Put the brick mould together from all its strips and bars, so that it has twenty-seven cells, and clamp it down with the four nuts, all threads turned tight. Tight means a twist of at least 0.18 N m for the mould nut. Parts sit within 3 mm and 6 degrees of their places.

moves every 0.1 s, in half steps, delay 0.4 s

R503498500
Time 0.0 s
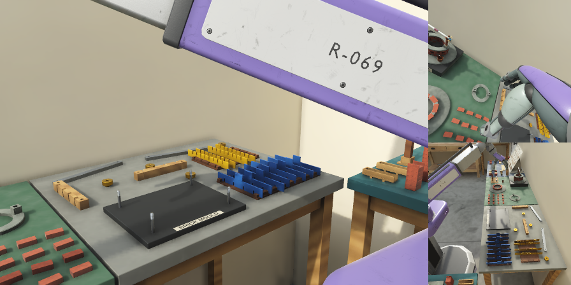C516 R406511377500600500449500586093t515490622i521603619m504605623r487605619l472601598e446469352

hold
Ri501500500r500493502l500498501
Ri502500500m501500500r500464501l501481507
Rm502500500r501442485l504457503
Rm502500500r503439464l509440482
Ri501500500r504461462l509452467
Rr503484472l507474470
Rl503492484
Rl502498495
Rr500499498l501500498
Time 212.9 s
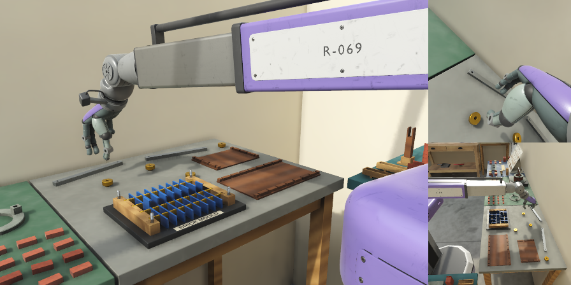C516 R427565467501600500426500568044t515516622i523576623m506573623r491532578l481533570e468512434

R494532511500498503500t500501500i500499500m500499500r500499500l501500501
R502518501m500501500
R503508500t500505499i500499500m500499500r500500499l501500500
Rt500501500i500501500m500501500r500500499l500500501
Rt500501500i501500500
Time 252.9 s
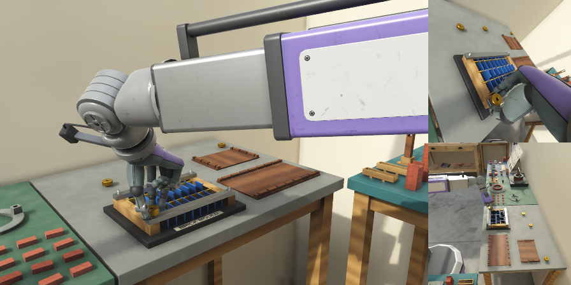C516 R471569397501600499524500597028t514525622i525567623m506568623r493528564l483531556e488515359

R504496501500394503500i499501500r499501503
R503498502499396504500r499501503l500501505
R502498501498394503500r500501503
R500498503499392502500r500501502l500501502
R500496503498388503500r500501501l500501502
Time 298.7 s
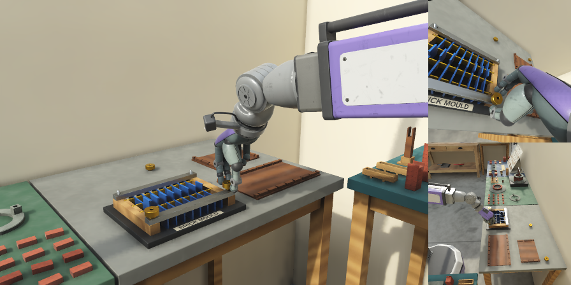C516 R506570425501600499457501590030t514525621i524569623m506570622r491530573l483531564e534515382

R500498500498388503500
R499498502498386503500l500501501
R500496503497386500500
R502496501497388500500
R502496501497388500500i500502500
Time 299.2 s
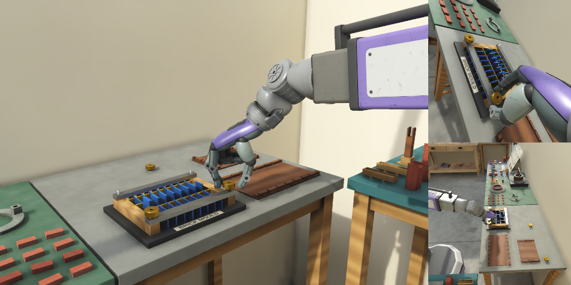C516 R506570425501600501401501517031t515525621i524570623m507570622r492531578l482532570e545515399

R500498500497388500500t500503500i500498500m500496500
R500498500497390500500t500504500i500494500
R500496500498424499500i500492500m500496500
R500496500498464499500t500503500i500497500m500496500
Rt500503500i500502500m500496500
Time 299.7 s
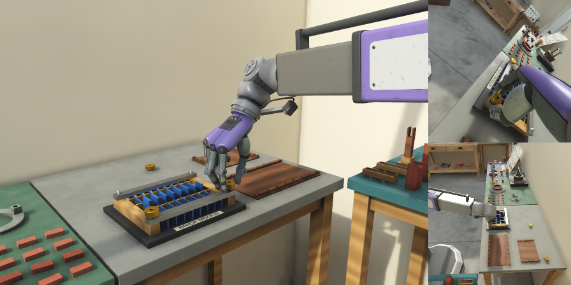C516 R506569426499600501433500426031t515525621i524571623m507570622r492532578l482532570e536516424

R503498500m500501500
R503498500498504499500t500503500m500501500
R503498500500536500500i500497500m500497499r500500499
R503498500500578500500t501504499i499495500m500495499r500499496l501499497
R504498498500604500500t501506498i499495499l502499496
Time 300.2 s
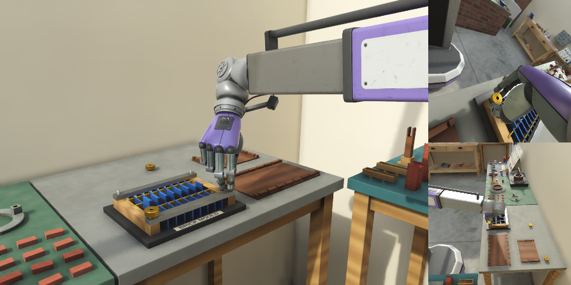C516 R506569426499600500471500404022t515529621i524567623m507565623r492532578l482532570e523516432

R502498497500610500500t501508497m499495498r500499496
R502498497500612503500t502509497i500496499r500499496l502500496
R502498497500614503500t502511496m500495498r500499496l502500496
R501496498502612501500t503513496i499495499m500495498r500499496
R501496498502614501500r500499496l501499496
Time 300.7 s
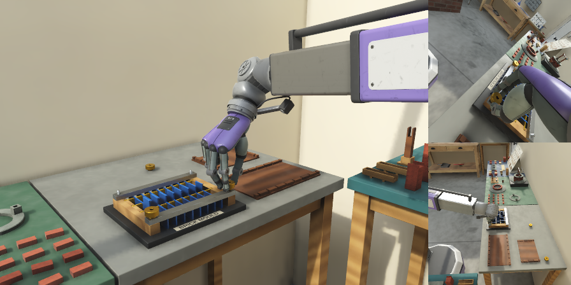C516 R506569426501600500425500433019t514531621i523565623m507564623r492531575l482531567e533516427

R501498498502614501500t503513496i499494499m500494498r500499496l500499496
R500498497502612501500r500499496
R500496497503610500500r500499496l500500498
R500498497503604500500t502514495r500500496l500501498
R498498499503604500500
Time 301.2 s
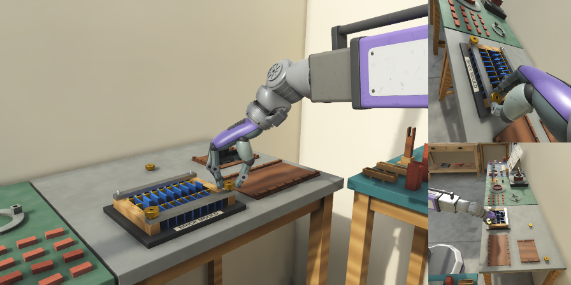C516 R506570426500600499404501527018t515531621i523565623m506563622r492529570l484531561e545515403

R498498499503606500500
R499498502503608500500r500500497
R499498502501612498500
R499496502501612498500
R499496502501614498500
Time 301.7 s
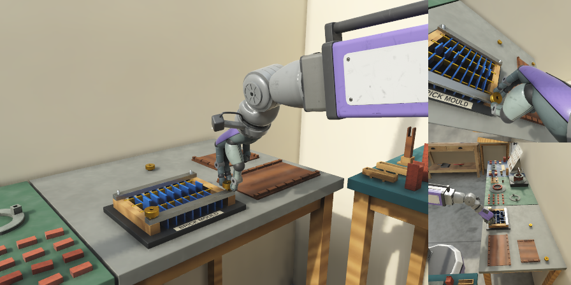C516 R506570425500600499466501594017t514531621i524565623m507563622r492529565l483531557e536515383

R500498503501614498500
R500498503500612497500
R500498503498612499500t502507498i500497499m500497499r500500499
R502498504498612499500t501500500i500501500m500501500r500500501
R502496504t501500500r499500500
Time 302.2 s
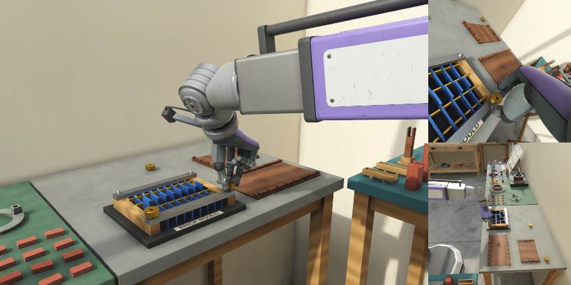C516 R506570425499600499552501586017t514531621i524564623m507563622r492529564l483531557e513515383

R500496503500480497500t501500500m500501500r500500499
R503498500500416500500t501500500i500502500m500501500r500500499
R504498498500392500500i500502500
R503498500500386500500t500497499i500504500m500503499
R501498498500386500500
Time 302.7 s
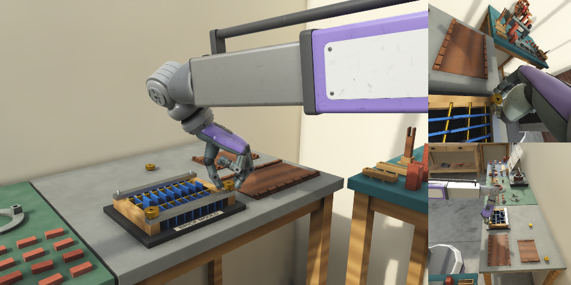C516 R506570426499600500599501514021t513529622i524565623m507565623r492529565l483531557e497516401

R502496497502388501500t500498499i500502500m500502500
R504496498502386501500m500501500r500500501l500500501
R503498500500388503500t501500501m500501501r500500505l500500506
R503498500500392503500t501500501i500501500m500502501r499502509l500499507
R503498500502394504500l500500506
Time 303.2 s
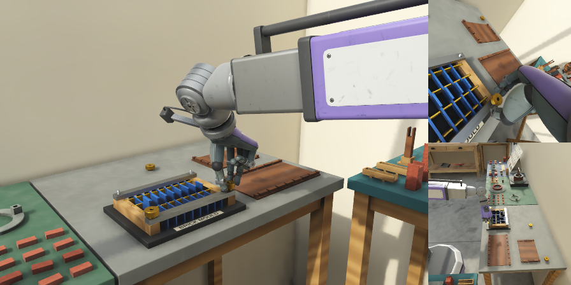C516 R506570426501600499544501590027t514526621i524569623m507568622r492529565l483531557e512515384

R504496501502396504500r499501505l500500506
R503496502500396503500r500501503
R502496501500394503500r500501503l500500504
R500498503499388504500r500501503
R502498501498388503500l500501502
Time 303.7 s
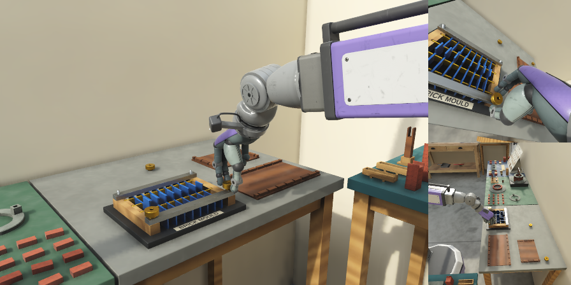C516 R506570425501600499458501591029t515525622i524570623m507570623r492530573l483530563e535515382

R500498500499388502500l500501502
R500496500499388502500
R500496500498386503500l500501502
R502496501497386500500
R502498501497388500500t500502500i500499500m500497500
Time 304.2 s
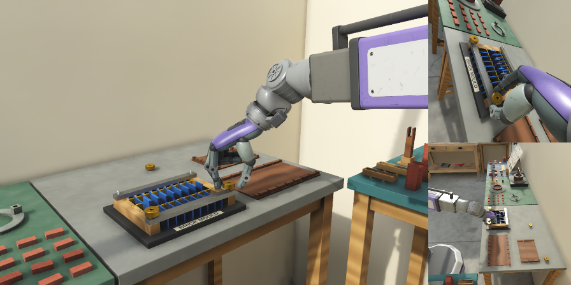C516 R506570425501600500402501519030t515525622i524570623m507570623r492531578l482531568e545515402

R502498501497388500500t500505500i500497500m500495500
R500498500497400500500m500494500
R500496500498442499500t500504500i500497500m500495500
Rt500503500i500496500m500499500
Rt500503500
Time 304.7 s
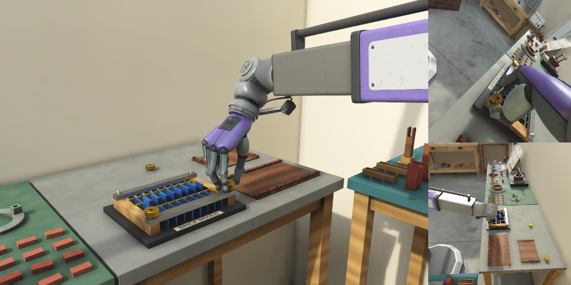C516 R506570426499600501439500421028t515526622i524569623m507568623r491531578l482532570e534516426

Rt500501500i500498500m500498499
R503498500500512500500t501506498m500494498r500500498l500500499
R503498500500552500500t501510496i499496499m499492497r500499496l501499497
R503498500500590500500l502499496
R504498498500610500500t502510497i499495499r500499496l502500496
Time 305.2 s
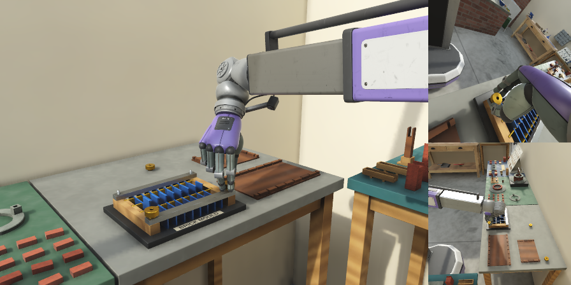C516 R506569426499600500471500404020t515530622i524566623m507565623r491531578l482532570e523516432

R502498497499612502500t503512497i499494499m500493498r500499496l502500496
R502498497500614503500t503513496m500492498r500499496l501499496
R501498498502614501500t503514495r500499496l501499496
R501498498502614501500m500493497r500499496l500499496
R501498498502612501500i499494498r500499496
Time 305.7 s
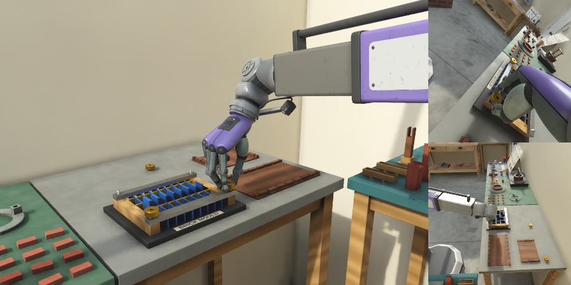C516 R506570426501600500420500440018t514532621i524565623m506563623r492530574l483531565e535516425

R502498497502612501500m500494497r500499496l500500498
R501498498503610500500r500499496
R500496497503608500500
R498496499503606500500r500500496l500501499
R498498499502604501500
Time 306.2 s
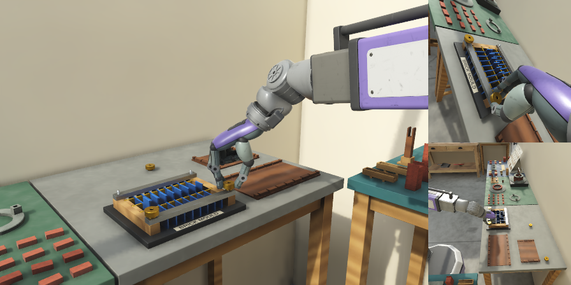C516 R506570426500600499406501535017t514532621i524565623m506562623r492529569l484530559e545515401

R498496499503606500500
R497496500501610498500
R499496502501612498500
R499496502501614498500
R500496503501612498500
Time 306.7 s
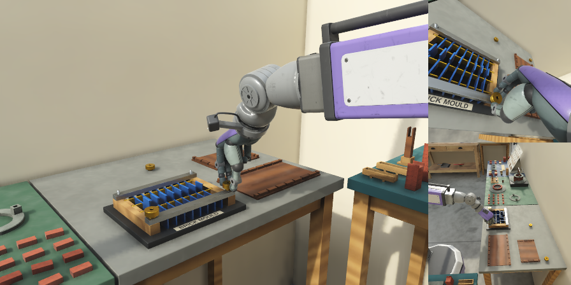C516 R506570425500600499464501593017t514532621i524565622m506562622r492528565l483531557e535515382

R500498503501614498500
R500496503500612497500t504512496i499496499m500495498
R500496503500612497500t502505499i500499500m500498500r500500499
R500496503498602499500t501500500i500501500m500501500r500500501
R500496503498532499500t501500500r499500500
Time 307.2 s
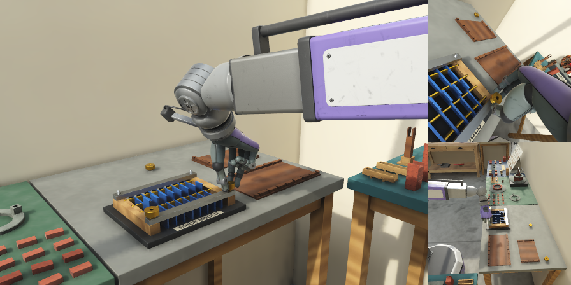C516 R506570425499600499559501581017t513531621i524564622m506562622r492528565l483531557e512516384

R502498504498450499500t501500500i500501500m500501500r500500499
R503498500500402500500t501500499i500502500m500500499r500500499
R503498500500388500500t500498499i500503500m500502499
R501498498500386500500t500498499m500503499
R501498498502386501500t500498500i500501500
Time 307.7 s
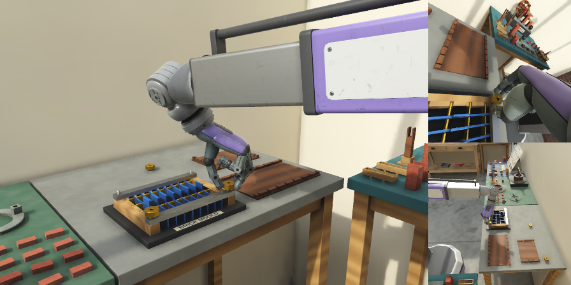C516 R506570426499600500599501516021t513529622i524565622m506565623r492528566l483531557e497516400

R504496498502388501500i500499500m500501500
R504496498502390501500i500499500m500502500r500500503l500500502
R503498500500390503500t501499501i500501501m500502501l500500509
R503498500502392504500r499502508l500500506
R503498500502394504500i500502500r499502507l500500506
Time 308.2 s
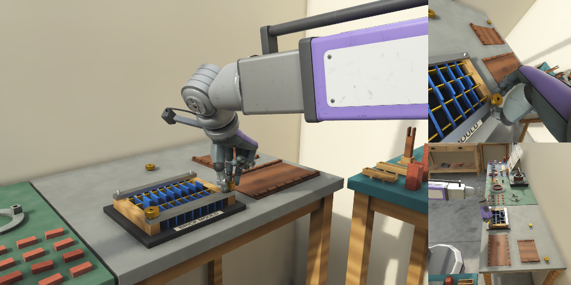C516 R506570426501600499536501593026t514526621i524568622m506568622r492528565l483531557e514516383

R502496501500396503500r500501504l500501507
R502496504500396503500i500501500r500501503
R503496502499392504500r500501503l500502504
R502498501498388503500l500501502
R499498502498388503500l500501502
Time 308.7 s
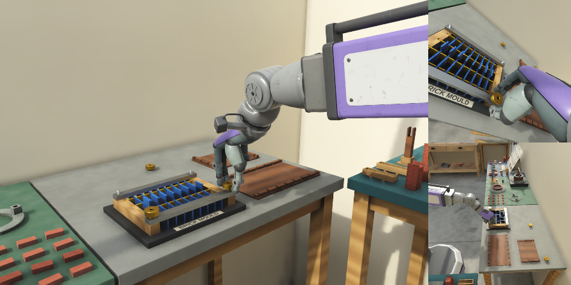C516 R506570425501600500444501583029t514525622i524569623m506570623r491530574l483531564e537515383

R499498502498388503500
R500496500499388502500
R500496500499386502500
R502496501497386500500t501501500i500499500m500499500
R502498501497388500500t501505500i500495500m500496500
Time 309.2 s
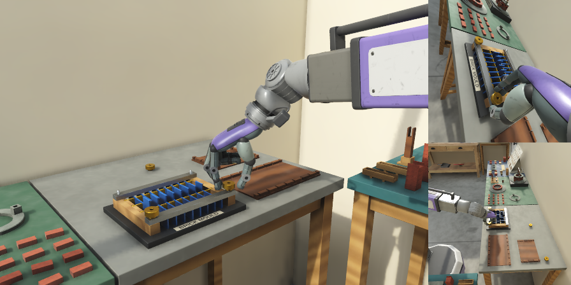C516 R506570426501600501400501501030t514525622i524570623m506570623r492531578l482532570e545516404

R500498500497388500500t500506500i500494500m500495500
R500496500497416500500t500505500i500494500m500495500
R500496500497460498500t500502499i500497499m500499499
Rt501507498i499495499m500497499r500500498l500500499
Rt501512495i499492498m500495497r500499496l501499496
